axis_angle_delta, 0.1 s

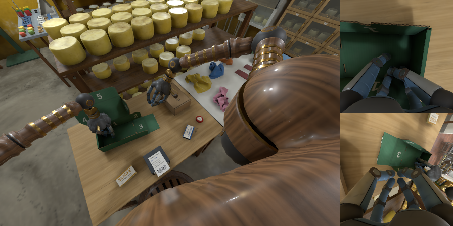R 588 -215 154, -4 63 -77, 52 67 53, 16, tips 0 -18 179, 18 0 179, 0 17 179, -18 0 179. L 596 134 37, -25 6 -97, -63 75 21, 0, tips 0 -22 164, 32 -5 189, -8 -26 188, -31 -2 189. Base. Camera 94 -39 818, 46 -29 -84, -53 -85 0

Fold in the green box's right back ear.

right position: 0.4 0.2 -0.1; rotation: 0.02 0.80 -0.60 1.1; gripper: 1.6; thumb: 0.0 0.0 0.0; index: 0.0 0.0 0.0; middle: 0.0 0.1 0.0; ring: 0.0 0.0 0.0
left position: -0.3 0.0 -1.0; rotation: -0.18 0.98 0.06 2.4; thumb: 0.0 -0.2 -0.3; index: 0.0 0.0 0.0; middle: 2.2 -0.8 0.0; ring: -1.3 0.2 0.3
base: 0.0 0.0 0.0
